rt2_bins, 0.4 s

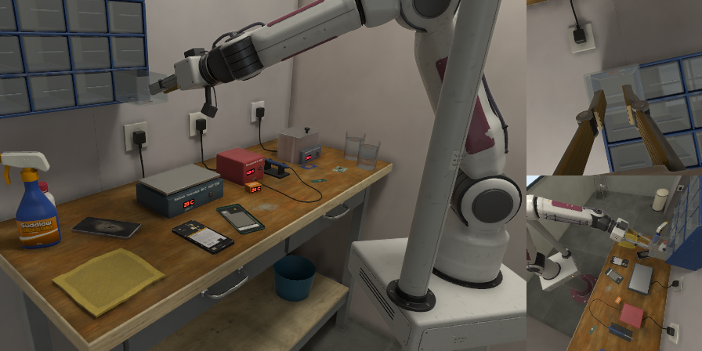R 391 632 1197, 73 59 -34, -63 78 0, 27. Camera -583 601 1354, 90 -22 -37, -21 -98 5

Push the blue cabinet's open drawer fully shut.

0 155 150 128 128 128 128 208
